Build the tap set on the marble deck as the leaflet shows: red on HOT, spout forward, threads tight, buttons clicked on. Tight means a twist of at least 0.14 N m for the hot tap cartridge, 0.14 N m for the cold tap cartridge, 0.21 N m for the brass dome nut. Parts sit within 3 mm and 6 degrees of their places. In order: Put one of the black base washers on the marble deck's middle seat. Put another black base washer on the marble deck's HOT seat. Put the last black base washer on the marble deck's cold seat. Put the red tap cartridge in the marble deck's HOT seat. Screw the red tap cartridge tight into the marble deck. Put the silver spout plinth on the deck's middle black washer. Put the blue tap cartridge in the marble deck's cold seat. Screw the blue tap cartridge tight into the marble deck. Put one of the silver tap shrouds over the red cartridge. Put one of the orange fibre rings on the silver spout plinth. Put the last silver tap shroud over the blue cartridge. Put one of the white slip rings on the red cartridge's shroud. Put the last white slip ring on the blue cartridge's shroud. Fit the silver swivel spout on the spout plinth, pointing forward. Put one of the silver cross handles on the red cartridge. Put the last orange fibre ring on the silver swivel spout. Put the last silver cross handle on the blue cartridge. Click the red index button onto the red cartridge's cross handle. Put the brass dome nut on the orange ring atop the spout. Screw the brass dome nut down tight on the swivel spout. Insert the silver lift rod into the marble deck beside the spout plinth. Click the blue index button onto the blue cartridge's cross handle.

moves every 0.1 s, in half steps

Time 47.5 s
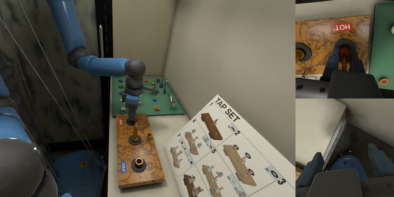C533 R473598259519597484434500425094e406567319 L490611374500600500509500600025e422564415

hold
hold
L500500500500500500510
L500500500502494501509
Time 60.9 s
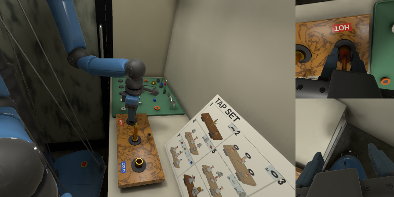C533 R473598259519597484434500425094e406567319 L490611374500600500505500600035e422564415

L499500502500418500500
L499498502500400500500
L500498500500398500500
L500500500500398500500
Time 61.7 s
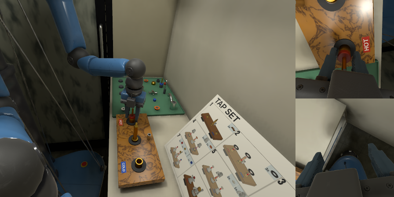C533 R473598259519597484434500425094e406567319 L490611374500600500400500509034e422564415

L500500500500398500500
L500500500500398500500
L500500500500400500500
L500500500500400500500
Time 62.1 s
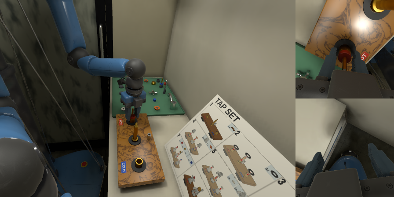C533 R473598259519597484434500425094e406567319 L490611374500600500423500436034e422564415

L500500500500398500500
L500498500500398500500
L500498500500400500500
L500500500500400500500
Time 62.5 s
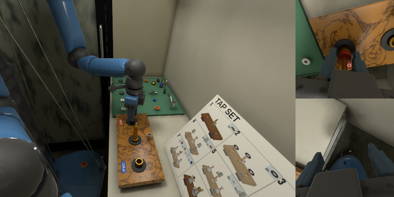C533 R473598259519597484434500425094e406567319 L490611374500600500490500401034e422564415

L498500499500398500500
L500500500500398500500
L500500500500398500500
L500500500500400500500
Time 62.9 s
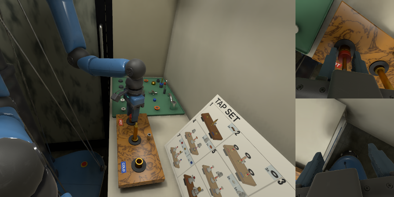C533 R473598259519597484434500425094e406567319 L490611374500600500555500417034e422564415

L500500500500400500500
L500498500500398500500
L500498500500398500500
L500500500500398500500
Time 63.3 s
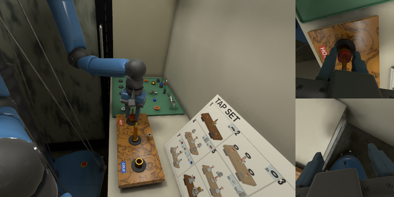C533 R473598259519597484434500425094e406567319 L490611374500600500598500479034e422564415

L499500502501398498500
L499500502501400498500
L498500499500406500478
L498500499500434500500
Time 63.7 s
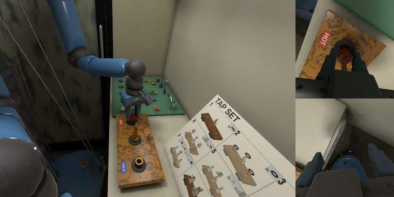C533 R473598259519597484434500425094e406567319 L490611374500600500582500557034e422564415

L500498500500468500500
hold
L500500500500508500500
L500500500500548500500
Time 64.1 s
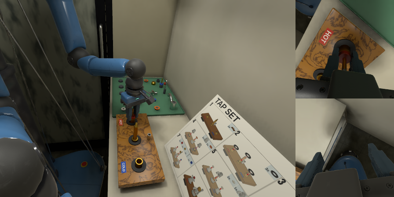C533 R473598259519597484434500425094e406567319 L490611374500600500579500562025e422564415

L500500500500588500500
L500500500500606500500
L500500500500608500500
L500500500500608500500
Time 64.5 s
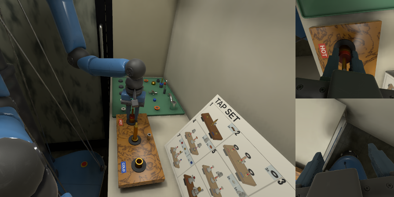C533 R473598259519597484434500425094e406567319 L490611374500600500598500482025e422564415

L498500499500608500500
L498500499499608502500
L498500499499608502500
L498500499500608500500
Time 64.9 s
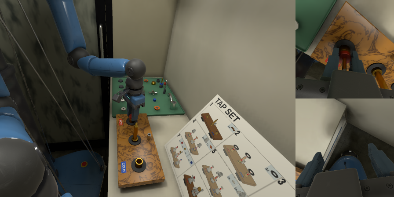C533 R473598259519597484434500425094e406567319 L490611374500600500553500415025e422564415

L498500499500608500500
L498500501499608502500
L498500501499608502500
L498500501500608500500
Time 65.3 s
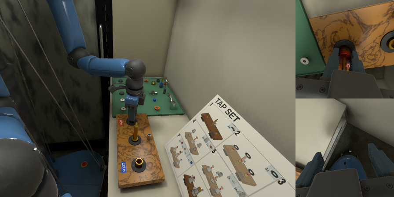C533 R473598259519597484434500425094e406567319 L490611374500600500474500404025e422564415

L498500501500608500500
L498500501500610500500
L499500502500610500500
L500500500502602501500
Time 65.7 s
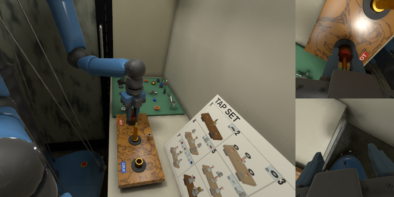C533 R473598259519597484434500425094e406567319 L490611375500600500412500453026e422564415

L500500500502590501500
L500500500500566500500
L500500500500542500500
L500500500500522500500
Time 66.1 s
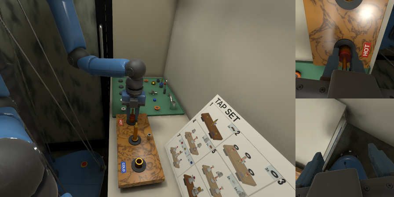C533 R473598259519597484434500425094e406567319 L490611374500600500400500493025e422564415

hold
hold
L500500500500502500513
hold
hold
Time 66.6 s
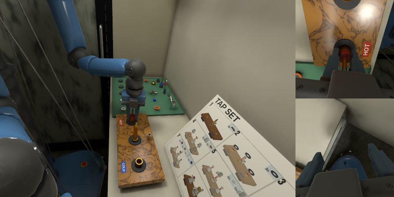C533 R473598259519597484434500425094e406567319 L490611374500600500400500494032e422564415

hold
hold
hold
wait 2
L498476499
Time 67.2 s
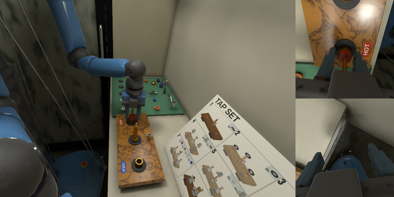C533 R473598259519597484434500425094e406567319 L490611375500600500400500495038e422564415

L499454504500498500500
L500458529498490499500
L498474556498482499514
L496494578498474499500
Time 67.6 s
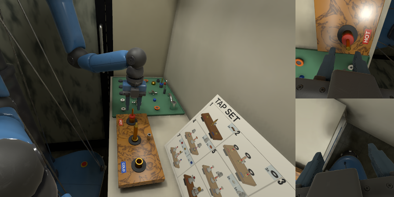C533 R473598259519597484434500425094e406567319 L490603383501600499401500485038e421565417

L496508591498470499500
L497516595496468499500
L497518595496468499500
L495518594498468499500
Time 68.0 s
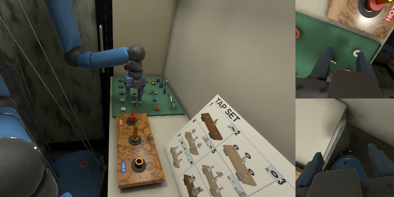C533 R473598259519597484434500425094e406567319 L489607404502600496408500461052e413567424

L495518594498468499500
L497518595499468498500
L499518596499468498500
L498516593499468498500
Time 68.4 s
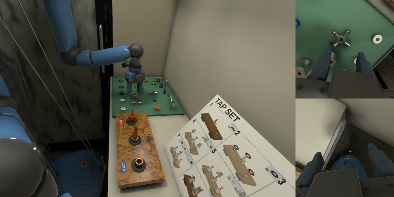C533 R473598259519597484434501425094e406567319 L488611425504600494420500440052e408567427

L498518587499470498500
L500522565501478498500
L501524540502488501500
L499514518502494501500
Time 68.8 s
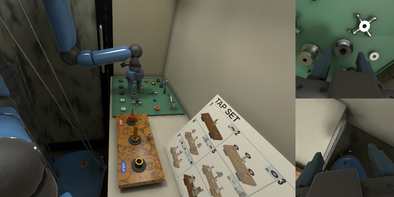C533 R473597259519597484434500425094e406567319 L488615437505600494429499429052e407567428

L500504506
hold
hold
L500516500500502500500
L499532502
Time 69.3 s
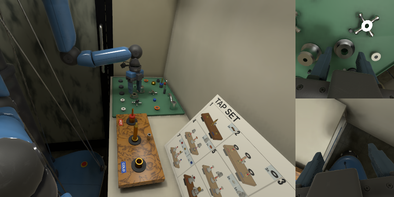C533 R473598259519597484434500425094e406567319 L488617438505600495430500429052e406567428

L499534502
L500528500500500500477
L500516500
L500504500501498498500
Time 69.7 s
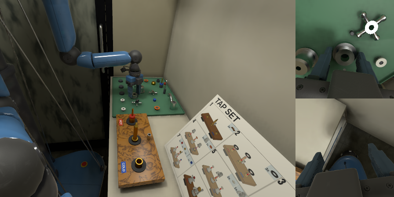C533 R473598259519597484434500425094e406567319 L488623438505600494429500429052e406567428

hold
hold
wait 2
L500498500
L500492500500500500490
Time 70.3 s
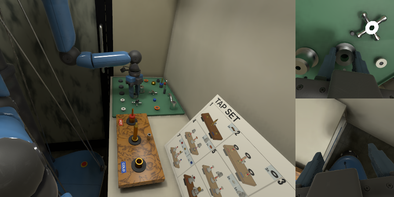C533 R473598259519597484434500425094e406567319 L488623438506600495430500429036e406567428

L499472498
L499452496
L501432488
L503420476
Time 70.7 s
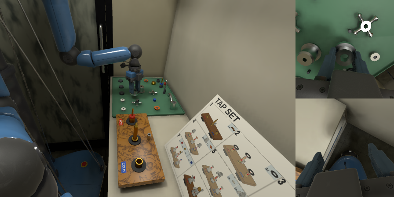C533 R473598259519597484434500425094e406567319 L488613437506600495430501429036e406567428

L504422457
L505432441
L508448423497498497500
L509462411493496496500
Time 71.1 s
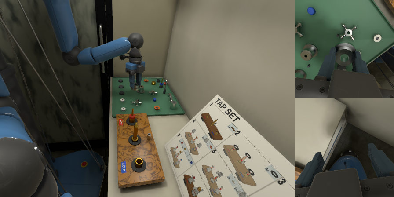C533 R473598259519597484434500425094e406567319 L489599424507600494431501428036e410567427

L509472405495498496500
L508480400497498497500
L509486398
L511486399496498499500
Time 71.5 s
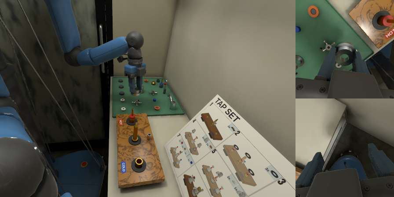C533 R473598259519597484434500425094e406567319 L491594406509599492432501427036e414567425

L511484399496498499500
L509484398496498499500
L509486398498498499500
L508486400500498500500
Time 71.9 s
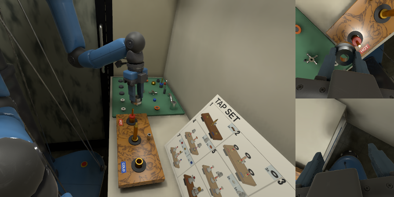C533 R473598259519597484434500425094e406567319 L493591383510599491433500426036e421565418

L508484400500498500500
L508484400501498502500
L508486402503498505500
L506488408503498503500
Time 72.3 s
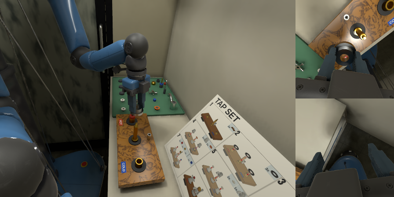C533 R473598259519597484434500425094e406567319 L495588359508599493434500425036e431560406

L506496431501498502500
L502504457501498502500
L499504481
hold
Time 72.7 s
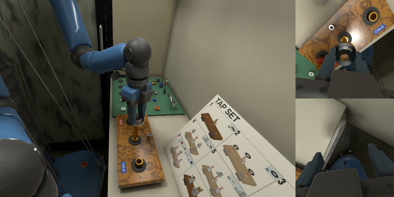C533 R473598259519597484434500425094e406567319 L496588348506600495435501424036e434557400

hold
hold
L500518500
L500536500
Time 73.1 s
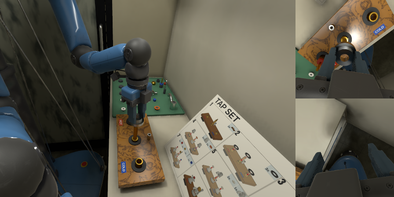C533 R473598259519597484434500425094e406567319 L496589348507600495435500424036e434557400

L500534500
L499524502
L499520502
L500520500
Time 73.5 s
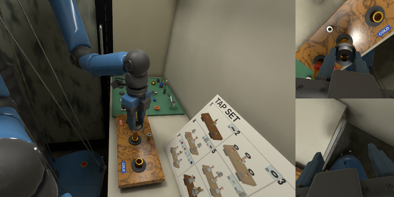C533 R473598259519597484434500425094e406567319 L496596348507600495435500424036e433558401

L500526500
L500536500
L500544500
L499548502
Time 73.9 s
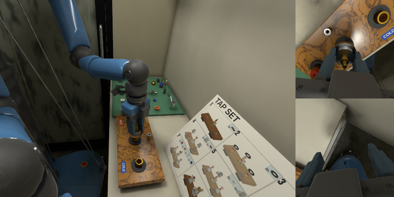C533 R473598259519597484434500425094e406567319 L496605348507600495435500424036e432559402

L499544502
L500538500500500500514
L500522500
hold
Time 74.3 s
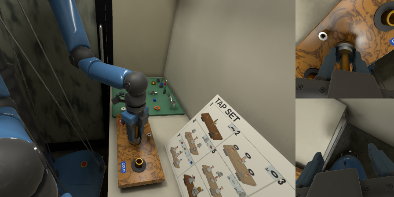C533 R473598259519597484434500425094e406567319 L496613348506600495435500424036e431559403

hold
hold
hold
hold
hold
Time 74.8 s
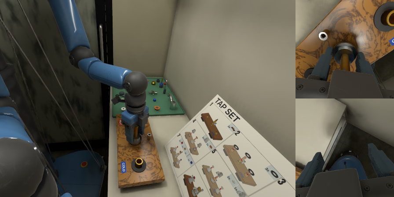C533 R473598259519597484434500425094e406567319 L496613348506600495435500424050e431559403

L500476500
L499448502
L497430512500498500500
L490426528499496502500
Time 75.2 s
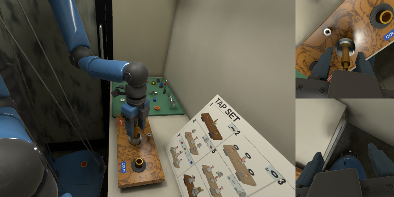C533 R473598259519597484434500425094e406567319 L496605348507600495435500424050e431559403

L480440555501490502500
L475462578502486501490
L471486594500484500500
L471500600498484499500
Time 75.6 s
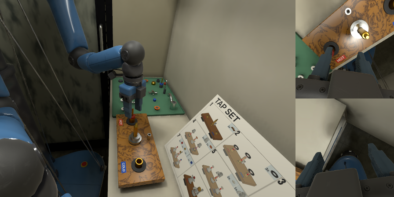C533 R473598259519597484434500425094e406567319 L491594364507600495443500418050e425563411

L476508603499482498500
L482510605501482498500
L491510604502480501500
L501508604502480501500
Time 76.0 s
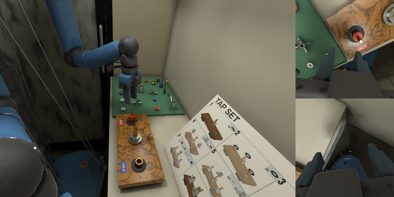C533 R473597259519597484434500425094e406567319 L487595387509599495455500410040e414566422

L513508606502480501500
L522510604501478502500
L531510601503478505500
L540510597505480506500
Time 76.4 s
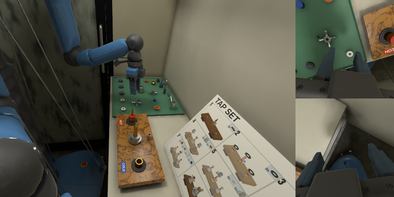C533 R473598259519597484434501425094e406567319 L490597407508600496468499405040e413567425

L548508593504480507500
L552508592502480507500
L555508591503480505500
L555508591501480502500
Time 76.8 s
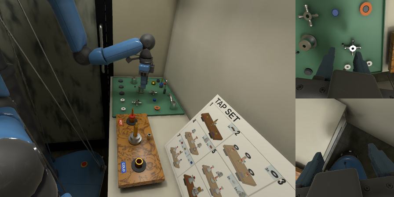C533 R473598259519597484434500425094e406567319 L502599430503600499485499401040e424565428

L555508591502480501500
L555508591502480501500
L557506590502480501500
L557506590502480501500
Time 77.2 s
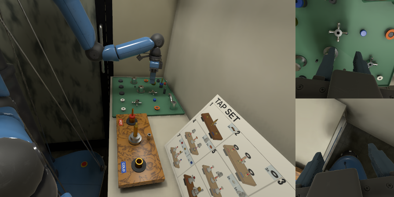C533 R473598259519597484434500425094e406567319 L514601450502600499500499400040e437560435

L557508590502480501500
L557508590500480500500
L553506588500480500500
L551508582502482501500
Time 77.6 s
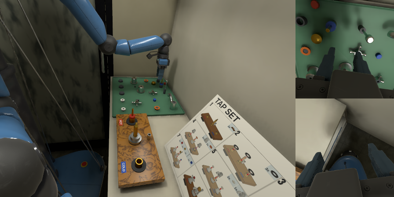C533 R473598259519597484434500425094e406567319 L525602467501600499513499401040e451551444

L538514561502486501500
L524518538500490500500
L511512518
hold
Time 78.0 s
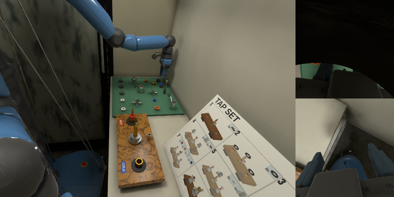C533 R473598259519597484434500425094e406567319 L532606479500600499523500403040e458544450

L500500500
hold
L500504500
L500522500
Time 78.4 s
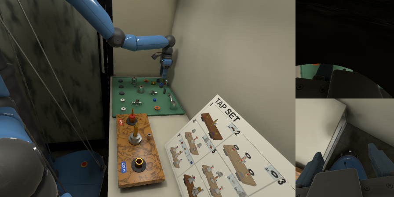C533 R473598259519597484434500425094e406567319 L532606479500600500523500403040e458544450

L501542498500502500500
L501550498
L500552500
L500546500
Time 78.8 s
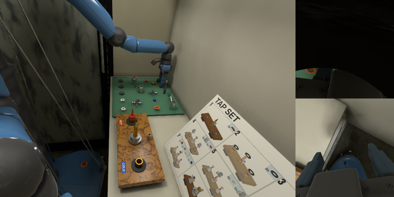C533 R473598259519597484434500425094e406567319 L533617479500600500522500402040e459543450

L500534500500500500477
L500518500
L500506500500498500500
hold
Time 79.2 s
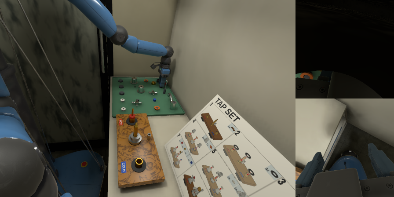C533 R473598259519597484434500425094e406567319 L533622479500600500522500403026e461541451

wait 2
L500498500
L500496500
L500492500
L498476499
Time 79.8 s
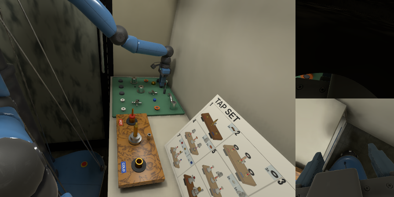C533 R473598259519597484434500425094e406567319 L533621479500600500523500403025e461542451

L499454498
L498434493500502500500
L496420484
L492420464500506500500
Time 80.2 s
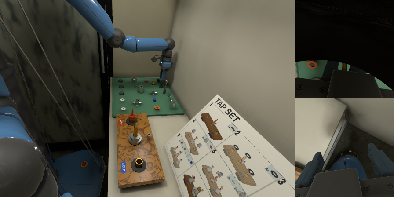C533 R473598259519597484434500425094e406567319 L532607478500600500522500402025e457545449

L489428445500510500500
L483448422499512502500
L481466407499514502500
L480482398499516502500
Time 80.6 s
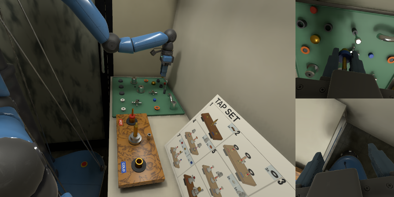C533 R473598259519597484434500425094e406567319 L530596464501600500514500401025e453551441

L479494394499518502500
L479500394500518500500
L476502395500518500500
L476500395498516499500
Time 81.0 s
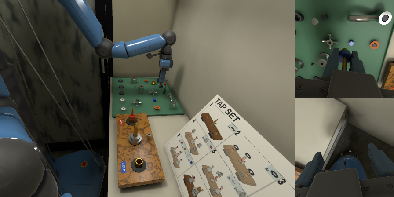C533 R473598259519597484434500425094e406567319 L524595438500600501499501400025e447556431

L479500394498516501500
L479500394499518502500
L479500394500518500500
L478500396498518499500
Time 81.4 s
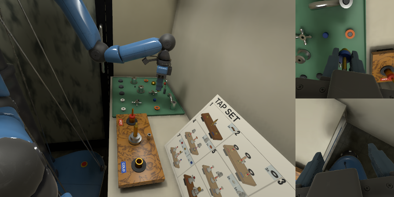C533 R473598259519597484434500425094e406567319 L520595414500600501486501401025e443558423

L478498396498516499500
L478498396500516500500
L478500396499518502500
L480500396498518501500
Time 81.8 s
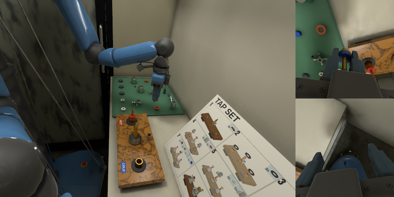C533 R473598259519597484434500425094e406567319 L515595391500600501473501404025e441557415

L481498394498518499500
L479498394500516500500
L478500396500516500500
L478500396498518499500
